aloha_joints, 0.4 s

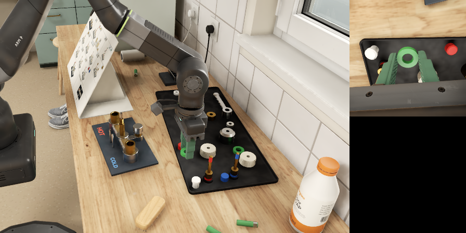R joints 20 50 71 0 59 163, 584 -259 74, 0 0 -100, 4 100 0, 33. Torso joints 542. Base. Camera 299 -918 670, 29 78 -56, 95 -32 4
[0.346, 0.870, 1.245, -0.003, 1.024, 2.839, 0.30, 0.542, 0.000, 0.000, 0.000]

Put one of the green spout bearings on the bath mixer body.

[0.270, 0.661, 1.474, 0.000, 1.011, 2.616, 0.00, 0.542, 0.000, 0.000, 0.000]
